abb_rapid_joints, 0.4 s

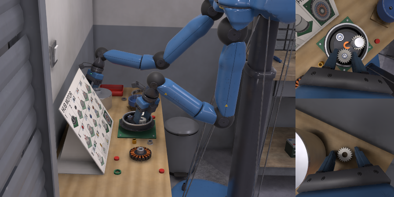R joints 10 34 64 16 -83 135, 692 -263 16, 30 22 -93, 58 -82 0, 60. L joints -5 -6 130 17 -107 141, 412 126 71, 24 -30 -93, -78 -63 0, 44. Torso joints 632. Base. Camera 434 1633 838, -3 -91 -41, -100 2 3
T_ROB_R: MoveAbsJ [9.9,34.0,64.0,15.5,-82.5,134.9], vmax, fine, tool0;
T_ROB_R: g_MoveTo 60.0;
T_ROB_L: MoveAbsJ [-4.8,-6.4,130.3,16.8,-107.4,140.8], vmax, fine, tool0;
T_ROB_L: g_MoveTo 44.1;
Set_torso [631.9];
Set_base [0.0,0.0,0.0];

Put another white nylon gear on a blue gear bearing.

T_ROB_R: MoveAbsJ [9.9,33.9,63.9,15.4,-82.2,135.3], vmax, fine, tool0;
T_ROB_R: g_MoveTo 20.1;
T_ROB_L: MoveAbsJ [-4.9,-6.2,129.9,16.5,-107.7,140.9], vmax, fine, tool0;
T_ROB_L: g_MoveTo 59.1;
Set_base [-0.1,0.0,0.0];
